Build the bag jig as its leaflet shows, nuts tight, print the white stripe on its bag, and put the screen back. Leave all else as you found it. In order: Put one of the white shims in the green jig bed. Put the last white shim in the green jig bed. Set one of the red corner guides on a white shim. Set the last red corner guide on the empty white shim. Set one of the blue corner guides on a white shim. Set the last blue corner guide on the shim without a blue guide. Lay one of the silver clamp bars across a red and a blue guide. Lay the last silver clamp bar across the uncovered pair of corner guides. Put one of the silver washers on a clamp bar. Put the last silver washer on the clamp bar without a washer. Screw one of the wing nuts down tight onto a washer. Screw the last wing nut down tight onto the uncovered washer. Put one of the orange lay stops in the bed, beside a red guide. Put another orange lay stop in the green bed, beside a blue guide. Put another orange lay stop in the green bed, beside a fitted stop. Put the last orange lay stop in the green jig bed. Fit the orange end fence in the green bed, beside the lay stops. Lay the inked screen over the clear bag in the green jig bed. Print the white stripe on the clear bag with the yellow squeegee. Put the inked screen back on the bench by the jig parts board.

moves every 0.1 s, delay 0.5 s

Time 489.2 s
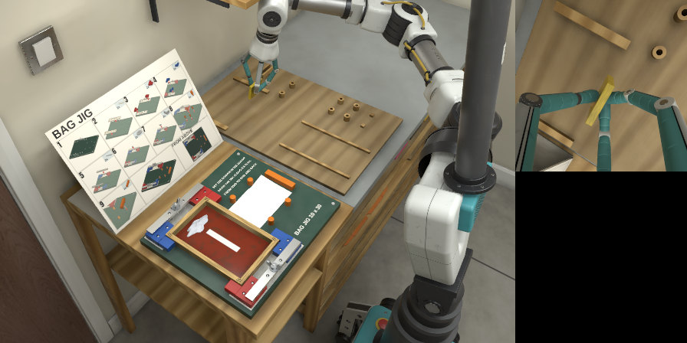C547 R502733558483597517577524440004t500491698i505507698m497507698e604674543

R508516529503500502500
R503514511
hold
hold
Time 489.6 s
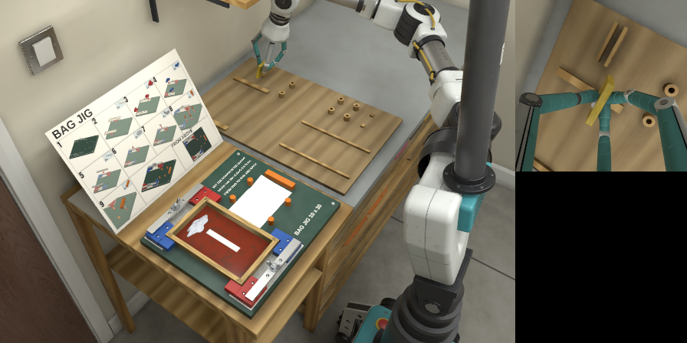C547 R507733580478596520575530441004t500491698i505507698m497507698e609676543

hold
hold
hold
R501497498
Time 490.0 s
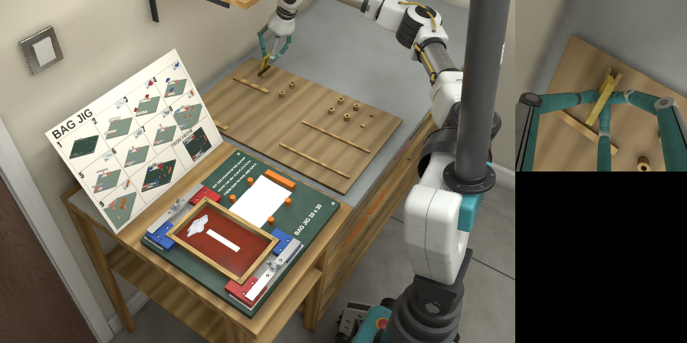C547 R511737594476594522574533442004t500491698i505507698m497507698e611678544

hold
R500497498
hold
hold
R500502498499500501500
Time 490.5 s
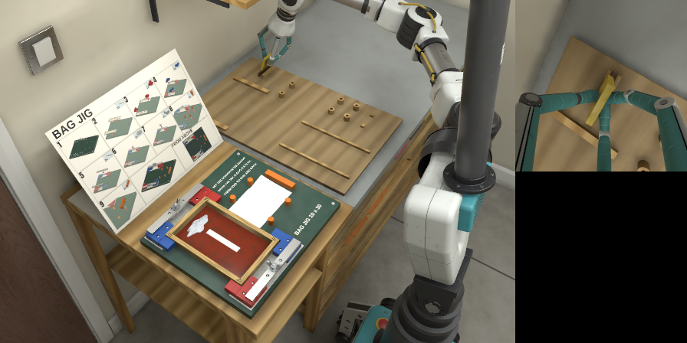C547 R511738595475594523574534442004t500491698i505507698m497507698e611679544

R500506498498500501500
R500509498
R500508498
R500505498498500498500
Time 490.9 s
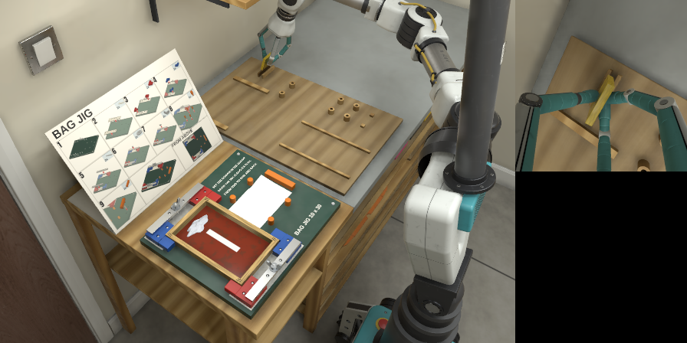C547 R510737594475594523574534442004t500491698i505507698m497507698e611678544

R500502499496500495500
R497501501493500490500
R494502503490500486500
R493505503490500485500
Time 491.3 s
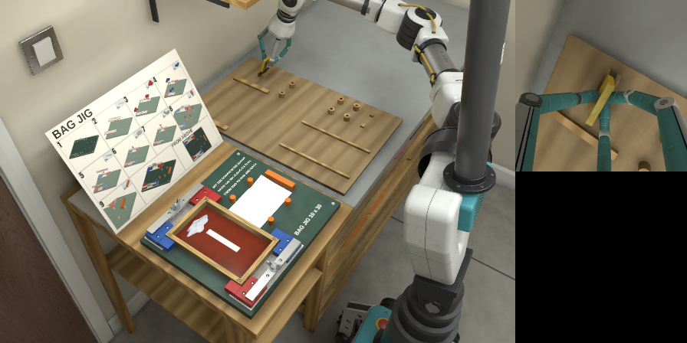C547 R510740594475594521574533441004t500491698i505507698m497507698e611680544

R494507502492500488500
R497505500495500493500
hold
R501499499500500499500
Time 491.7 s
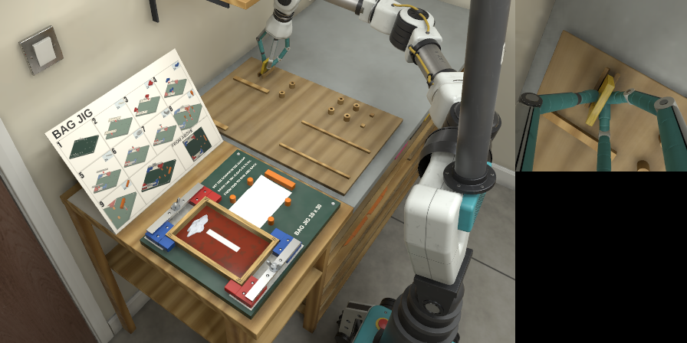C547 R510742595484598514577521439004t500491698i505507698m497507698e601679543

hold
hold
R501498498t500509497i490492495m510491495
R501497498t500499500i500499500m500499500
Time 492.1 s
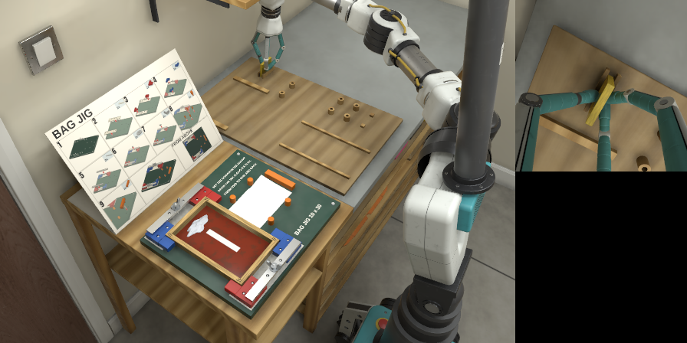C547 R509744595494600506578508438004t500491698i505507698m497507698e587678539

Ri501500500m499500500
Rt500499500i501501500m499501500
Rt500499500i501501500m499501500
R500496498t500498500i502501500m498501500
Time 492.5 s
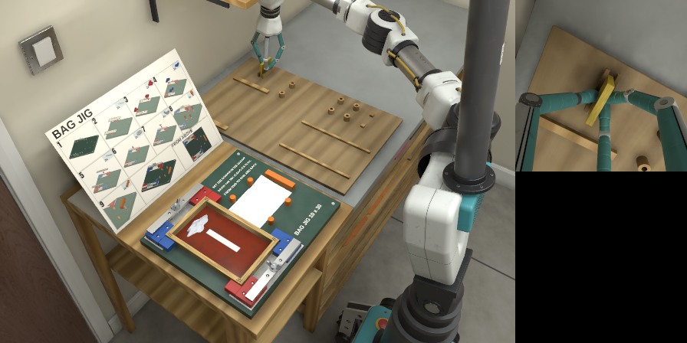C547 R509744595495600506578508438004t500490698i505507698m497507698e587678539

R500489498t500490500i509503500m490504500
R500479497t500485501i515506501m484506501
R501470494t500482501i518507501m481507501
R500465486500499500500t500483501i518508501m481507501
R498472467500497499500t500483500i517508500m483508500
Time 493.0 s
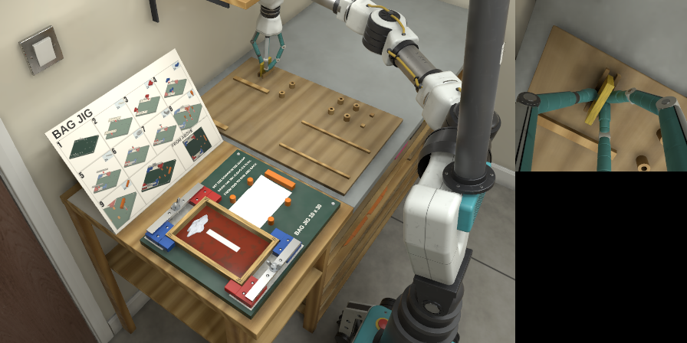C547 R509744595495600506578508438010t500487698i507508699m495509698e587678539

R496481446500496499500t500483500i516509500m483509500
R495492429499494499500t500483500i515509500m484509500e524498506
R495496422499494499500t500483500i515509500m484509500e520500505
R495497420499493499500t500483500i515509500m485508500
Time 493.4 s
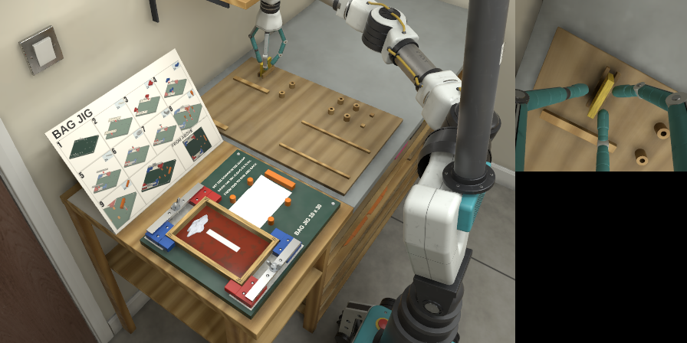C547 R509737594495600506578508438045t500469699i524515700m477515699e587674539

R494498419499493499500t500487500i512507500m488507500
R494499420498493499500t500494500m493504500
R494499420498493499500
R493499421498493499500
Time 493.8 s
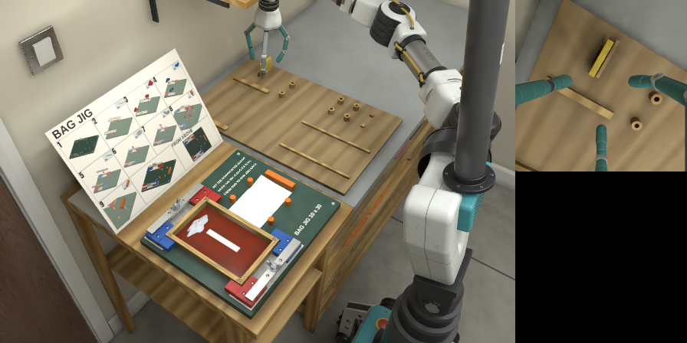C547 R507731577495600506581507442092t500446700i545526700m455526700e595672541

R492498421499493499500
R491498421499494499500
R490498421499493499500e473497492
R489499421498493498500e470496490
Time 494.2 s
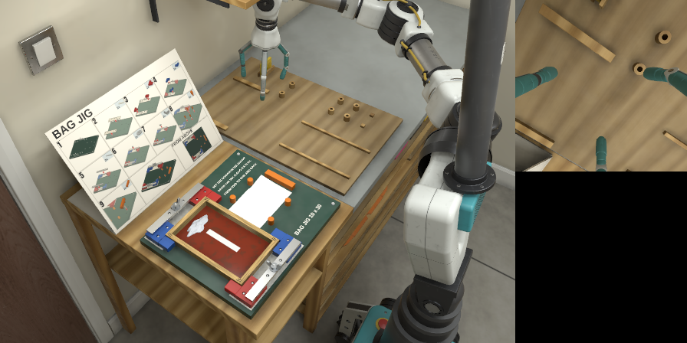C547 R506731550496600506586507449124t500431700i559534700m441534700e596673541

R488498422498493499500
R487498422498493499500
R485498423499493499500
R484499423499493499500
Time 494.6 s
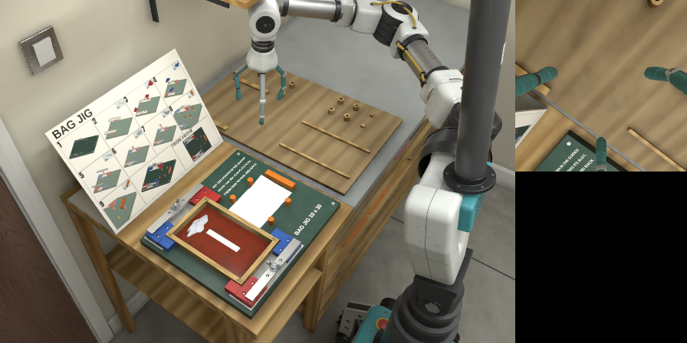C547 R503731523496600505590505456124t500431700i559534700m441534700e589672539

R482499423499493499500
R482499423499493499500
R481498423499493500500
R479498424499493500500e454494461
